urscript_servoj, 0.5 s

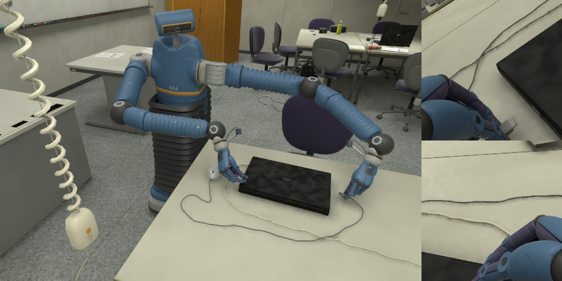R joints 89 -15 -89 77 42 -61 130, 632 565 799, -9 73 -67, 96 -11 -25, 0, tips 16 32 144, 16 51 143, 6 34 81, -9 32 70. L joints 110 90 -109 59 131 -65 -44, 552 975 773, -5 -28 -96, -99 12 2, 0, tips 14 -40 144, 14 -64 142, 6 -39 70, -9 -36 58. Torso joints 219. Camera 1554 718 1525, -82 -27 -51, -32 95 1
servoj([1.5516, -0.2625, -1.5546, 1.3465, 0.7320, -1.0570, 2.2641]) # right
rq_move(255) # right
set_thumb([0.016, 0.032, 0.144]) # right
set_index([0.016, 0.051, 0.143]) # right
set_middle([0.006, 0.034, 0.081]) # right
set_ring([-0.009, 0.032, 0.070]) # right
servoj([1.9138, 1.5770, -1.8968, 1.0215, 2.2871, -1.1387, -0.7725]) # left
rq_move(255) # left
set_thumb([0.014, -0.040, 0.144]) # left
set_index([0.014, -0.064, 0.142]) # left
set_middle([0.006, -0.039, 0.070]) # left
set_ring([-0.009, -0.036, 0.058]) # left
set_torso([0.219])

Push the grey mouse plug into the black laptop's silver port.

servoj([1.5390, -0.2647, -1.5720, 1.3348, 0.7213, -1.0395, 2.2705]) # right
set_thumb([0.015, 0.031, 0.144]) # right
set_index([0.015, 0.051, 0.143]) # right
set_middle([0.006, 0.035, 0.081]) # right
servoj([1.9035, 1.6842, -1.8512, 1.2792, 2.0613, -0.9384, -0.6790]) # left
set_thumb([0.018, -0.082, 0.131]) # left
set_index([0.025, -0.002, 0.100]) # left
set_middle([0.007, -0.038, 0.068]) # left
set_torso([0.220])
